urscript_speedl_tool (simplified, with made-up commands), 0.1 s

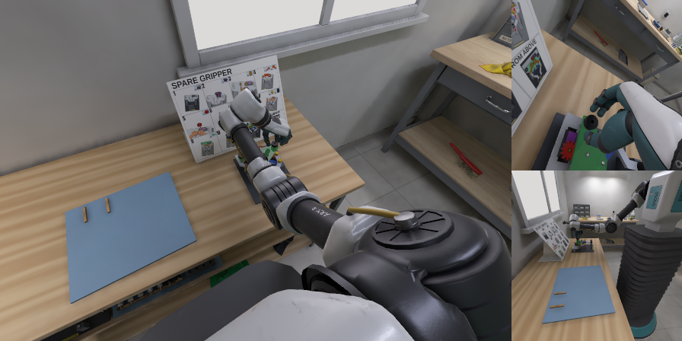R 74 602 574, 0 100 -1, 97 1 26, 32, tips 15 23 125, 24 70 126, 6 70 125, -10 40 61, -22 39 55. Base. Head -31 53. Camera 1493, 0 80 59, 100 0 0

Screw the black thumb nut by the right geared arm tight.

speedl(in_tool([0.005, 0.002, 0.003, -0.01, 0.02, -2.11]), a=5)
rq_move(169)
set_thumb([0.000, 0.000, 0.000])
set_index([0.000, 0.000, 0.000])
set_middle([0.000, 0.000, 0.000])
set_ring([0.000, 0.000, 0.000])
set_little([0.000, 0.000, 0.000])
set_base([0.000, 0.000, 0.00])
set_head([0.00, 0.00])
